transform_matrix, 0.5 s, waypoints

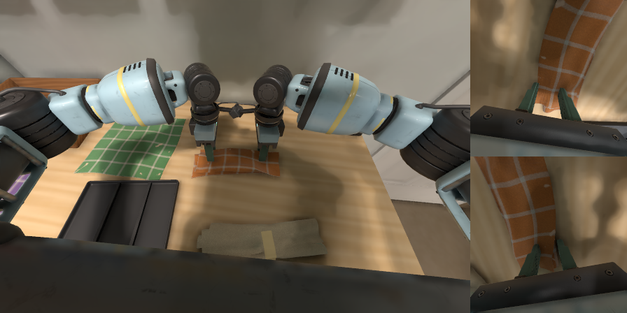R 519 -49 16, -11 -1 -99, 99 8 -11, 34. L 506 106 18, -14 -1 -99, -99 -8 14, 39. Base. Head 5 55. Camera 208 6 430, 57 5 -82, 9 -100 0
right matrix: -0.081 0.991 -0.106 0.519 0.997 0.081 -0.010 -0.049 -0.001 -0.107 -0.994 0.016; gripper: 0.034
left matrix: 0.077 -0.987 -0.144 0.506 -0.997 -0.076 -0.011 0.106 0.000 0.144 -0.990 0.018; gripper: 0.039
base: 0.000 0.000 0.000
head: 0.087 0.961

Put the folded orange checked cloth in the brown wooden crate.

right matrix: -0.083 0.995 -0.057 0.519 0.997 0.083 -0.006 -0.049 -0.002 -0.058 -0.998 0.015
left matrix: 0.077 -0.995 -0.065 0.504 -0.997 -0.076 -0.013 0.106 0.008 0.066 -0.998 0.016
